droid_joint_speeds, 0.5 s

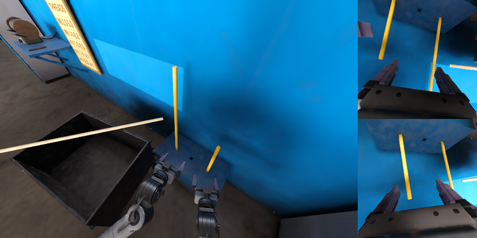R joints 14 23 -72 111 53 -46 11, 470 -13 270, 87 21 -45, -23 97 0, 94. L joints -15 15 -28 131 32 -49 -6, 474 164 341, 89 -6 -46, 6 100 0, 94. Torso joints 161. Base. Head 24 47. Camera 234 32 955, 62 28 -73, 41 -91 0

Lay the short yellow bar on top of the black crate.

[-0.01, -0.02, -0.01, 0.00, 0.02, 0.00, -0.02, 0.00, -0.02, 0.02, 0.01, 0.01, -0.01, 0.00, 0.01, 0.00, 0.000, 0.150, -0.153, -0.274, 0.00, 0.00]
